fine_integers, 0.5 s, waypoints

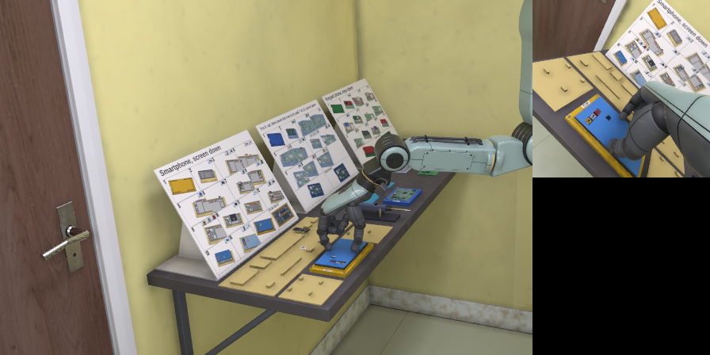R 478 235 39, 1 0 -100, 97 24 1, 27, tips 19 24 149, 20 88 150, 8 53 90, -13 48 80. Base. Camera -142 1501 649, 52 -80 -29, -85 -52 -9
47762,23499,3908,19363,24622,119,2685,1918,2423,14857,1970,8785,14997,824,5250,8991,-1340,4814,8025,0,0,0

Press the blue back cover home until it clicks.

47622,23351,2530,19364,24613,108,2645,1950,2405,14860,1961,8790,14994,821,5256,9017,-1337,4814,7966,-21,-1,0
